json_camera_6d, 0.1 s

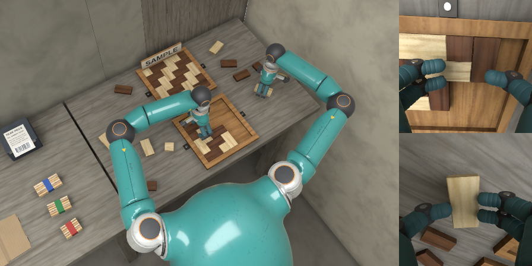R 265 -179 1664, -5 47 88, -38 81 -45, 28, tips 0 -24 130, 12 21 131, -12 21 131. L -6 -16 1573, -5 47 88, -56 -75 36, 44, tips 0 31 130, 12 -30 131, -12 -30 131. Base. Camera 1423, 5 -47 -88
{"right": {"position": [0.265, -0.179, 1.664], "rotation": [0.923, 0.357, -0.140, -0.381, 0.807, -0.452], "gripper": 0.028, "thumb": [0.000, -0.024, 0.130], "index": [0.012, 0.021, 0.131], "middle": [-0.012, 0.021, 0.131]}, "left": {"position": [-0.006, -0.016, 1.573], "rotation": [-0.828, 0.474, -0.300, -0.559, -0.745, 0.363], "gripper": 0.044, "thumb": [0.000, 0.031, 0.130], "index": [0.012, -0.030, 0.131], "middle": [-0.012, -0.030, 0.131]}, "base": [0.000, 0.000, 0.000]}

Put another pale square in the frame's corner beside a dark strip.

{"right": {"position": [0.226, -0.159, 1.650], "rotation": [0.883, 0.433, -0.181, -0.466, 0.769, -0.437], "gripper": 0.013, "thumb": [0.000, -0.018, 0.127], "index": [0.012, 0.017, 0.129], "middle": [-0.012, 0.016, 0.129]}, "left": {"position": [-0.057, -0.017, 1.572], "rotation": [-0.827, 0.473, -0.303, -0.559, -0.744, 0.365], "gripper": 0.044, "thumb": [0.000, 0.031, 0.130], "index": [0.012, -0.030, 0.131], "middle": [-0.012, -0.030, 0.131]}, "base": [0.000, 0.000, 0.000]}
